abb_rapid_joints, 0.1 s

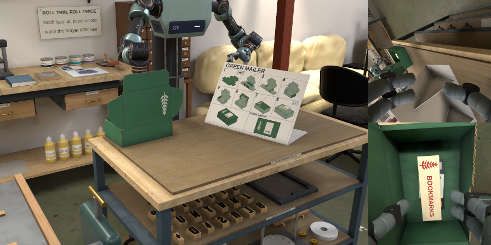R joints 39 31 63 22 -104 161, 569 -506 138, 0 -6 -100, -100 -7 0, 55, tips 0 -37 146, 12 35 147, -12 36 147. L joints -19 43 133 79 -63 -78, 369 143 194, 27 -77 -58, 32 64 -70, 34, tips 0 26 129, 12 -25 130, -12 -25 130. Torso joints 841. Base. Camera 2023 -1163 636, -81 49 -33, 52 86 0
T_ROB_R: MoveAbsJ [39.2,31.4,62.9,21.6,-104.1,161.0], vmax, fine, tool0;
T_ROB_R: g_MoveTo 55.1;
T_ROB_R: Set_thumb [0.0,-36.5,145.6];
T_ROB_R: Set_index [11.5,35.2,146.6];
T_ROB_R: Set_middle [-11.5,36.1,146.8];
T_ROB_L: MoveAbsJ [-19.3,42.8,133.5,78.7,-63.2,-77.8], vmax, fine, tool0;
T_ROB_L: g_MoveTo 33.9;
T_ROB_L: Set_thumb [0.0,25.9,129.4];
T_ROB_L: Set_index [11.5,-25.0,130.5];
T_ROB_L: Set_middle [-11.5,-25.2,130.5];
Set_torso [841.0];
Set_base [0.0,0.0,0.0];

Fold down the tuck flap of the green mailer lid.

T_ROB_R: MoveAbsJ [39.3,31.4,62.9,21.6,-104.0,161.0], vmax, fine, tool0;
T_ROB_R: g_MoveTo 55.5;
T_ROB_R: Set_thumb [0.0,-37.1,145.6];
T_ROB_R: Set_index [11.5,35.5,146.6];
T_ROB_R: Set_middle [-11.5,35.8,147.0];
T_ROB_L: MoveAbsJ [-19.3,42.7,133.5,78.7,-63.2,-77.8], vmax, fine, tool0;
T_ROB_L: g_MoveTo 51.5;
T_ROB_L: Set_thumb [0.0,38.4,139.4];
T_ROB_L: Set_index [11.5,-38.5,140.5];
T_ROB_L: Set_middle [-11.5,-38.2,140.5];
